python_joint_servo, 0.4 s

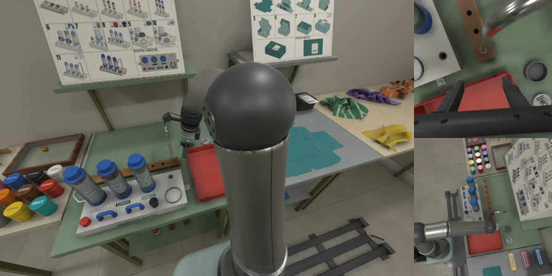R joints -29 12 -27 114 22 53 -84, 474 90 107, 5 21 -98, 96 -27 -1, 65. Torso joints 446. Base. Camera 12 127 603, 70 -20 -69, -28 -96 0
arm.servo_j([-0.514, 0.213, -0.464, 1.995, 0.383, 0.930, -1.459])
arm.gripper.move(0.065)
torso.move(0.446)
base.move(0.000, 0.000, 0.000)

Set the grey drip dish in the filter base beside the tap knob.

arm.servo_j([-0.407, 0.477, -0.497, 1.676, 0.466, 1.032, -1.517])
arm.gripper.move(0.069)
